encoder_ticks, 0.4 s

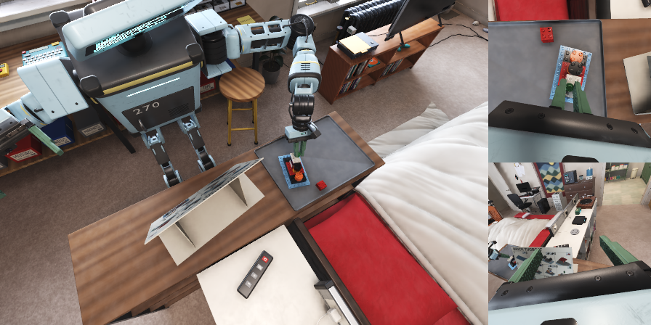R joints 57 78 20 141 -91 73 33, 387 -299 490, 86 39 -34, 42 -91 2, 110. L joints 117 82 -109 117 -105 54 22, 466 408 111, 39 -11 -92, -29 -96 0, 14. Torso joints 444. Base. Camera 775 -24 896, -42 24 -87, 48 88 1
2695,2941,2273,3651,1016,2873,2423,110,3375,2985,806,3375,851,2666,2301,14,444,0,0,2048

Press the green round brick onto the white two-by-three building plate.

2695,2942,2271,3651,1016,2871,2423,110,3360,2980,800,3370,838,2649,2307,0,444,0,0,2048
